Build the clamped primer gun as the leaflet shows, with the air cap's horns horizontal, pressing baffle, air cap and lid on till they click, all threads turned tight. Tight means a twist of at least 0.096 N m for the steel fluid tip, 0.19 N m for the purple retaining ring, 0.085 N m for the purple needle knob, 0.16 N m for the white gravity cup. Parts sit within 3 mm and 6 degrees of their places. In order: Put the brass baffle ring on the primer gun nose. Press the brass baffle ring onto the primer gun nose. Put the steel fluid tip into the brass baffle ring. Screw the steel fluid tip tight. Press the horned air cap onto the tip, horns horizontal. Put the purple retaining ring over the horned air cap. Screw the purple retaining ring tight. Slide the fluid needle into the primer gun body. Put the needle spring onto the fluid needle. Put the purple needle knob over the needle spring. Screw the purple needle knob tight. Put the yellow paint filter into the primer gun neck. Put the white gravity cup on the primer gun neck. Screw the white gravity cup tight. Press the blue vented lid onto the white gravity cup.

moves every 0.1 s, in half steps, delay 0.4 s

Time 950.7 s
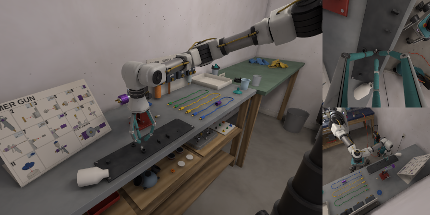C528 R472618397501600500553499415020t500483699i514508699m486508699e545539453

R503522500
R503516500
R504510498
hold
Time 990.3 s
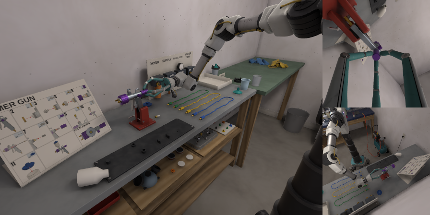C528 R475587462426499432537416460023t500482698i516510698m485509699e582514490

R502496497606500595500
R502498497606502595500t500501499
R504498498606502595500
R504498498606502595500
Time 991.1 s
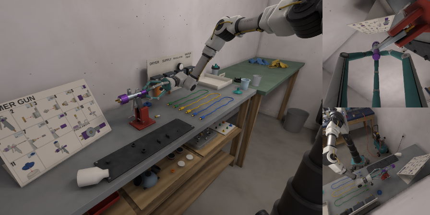C528 R475587462426500433556554438023t500482698i516510698m486509699e583514491

R503496500528500526500
hold
Ri499499500
hold
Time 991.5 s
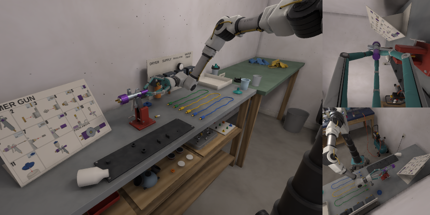C528 R475587461426500432522595476022t500482698i516510698m487509698e582514490

Rm502499500
Rt500497501i502500501m499500500
R502498497495500494500t500504499i493495498m508494497
R502496497487500488500t500512496i483489494m518489493
R502496497472500474500t500517495i479488492m522487491
R503496500454502458500t500511497i485492495m516491494
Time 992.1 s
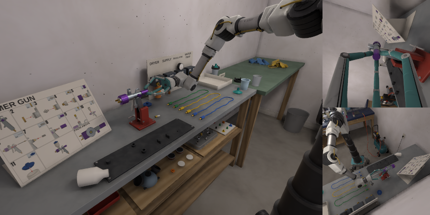C528 R475587462426499432517596480023t500482698i516510698m486509699e582514490

R503496500431502438500m515490494
R503496500413500422500
R501496498402500414500i485493494
R501498498396500409500
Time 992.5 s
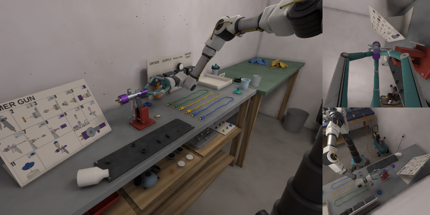C528 R475587461426500432529590468019t500484698i515508698m488508698e582514490

R502498497395500406500
R502498497394500405500t500511496i484492494m517489493
R504496498394500405500t500510497i486493495m516490494
R504498498394500405500
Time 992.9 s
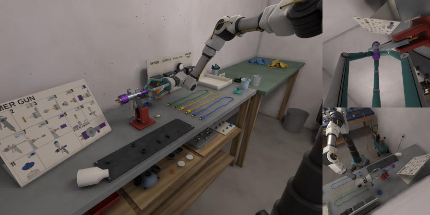C528 R475587462426500433560544434019t500484698i514508698m487508698e582514490

R504498498394500405500t500513496i483491493m518489492
R502498497394500405500t500510497i486493495m516490494
R502498497394500405500t500511496i484492494m517490493
R504498498394500405500t500513496i482490493m520488492
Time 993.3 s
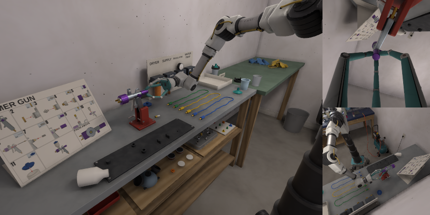C528 R475587462426500433564468430019t500483698i514508698m487508698e583514491

R504498498394500405500t500515495i480489492m522487490
R504496498394500405500t500516495i478488491m524486490
R504496498394500405500
R504496498394500405500e488506496
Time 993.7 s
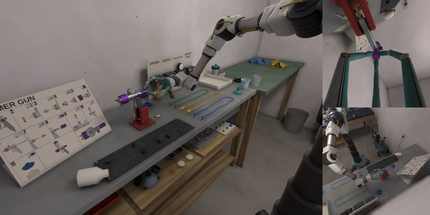C528 R475587462426500433530410467019t500484698i514508698m487508698e583513491

R504496495394500408500
R504496495394500408500
R504496498393500407500t500512496i482490493m520487491
R504496498394500405500t500514495i479489491m522485489
